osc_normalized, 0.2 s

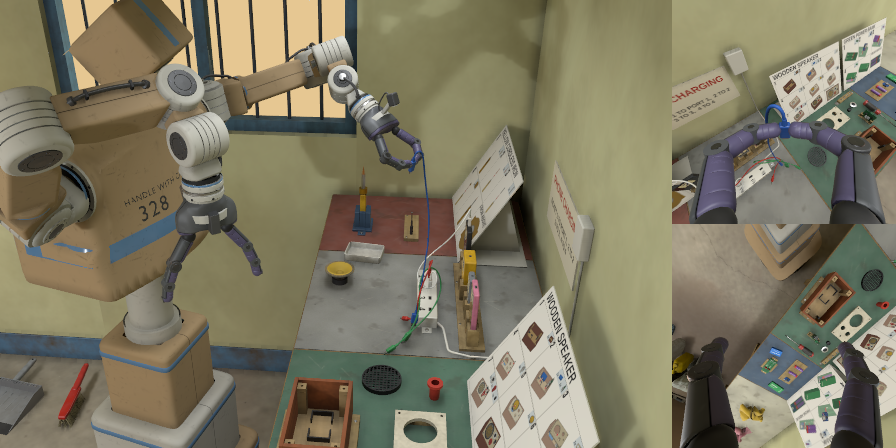R 342 -260 1251, 0 0 -100, 64 77 0, 126, tips 0 -74 146, 0 74 147. L 526 254 1261, 77 -28 -57, -34 -94 0, 7, tips 0 13 129, 0 -11 130. Base. Camera 858 -1057 1854, -32 82 -48, 93 36 -1

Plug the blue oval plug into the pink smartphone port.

[0.000, 0.000, 0.000, 0.000, 0.000, 0.000, -1.00, 0.000, 0.000, 0.000, 0.000, 0.000, 0.000, 0.000, 0.004, 0.046, 0.000, 0.000, 0.000, 1.00, 0.000, 0.000, 0.000, 0.000, 0.000, 0.000, 0.000, 0.000, 0.000]
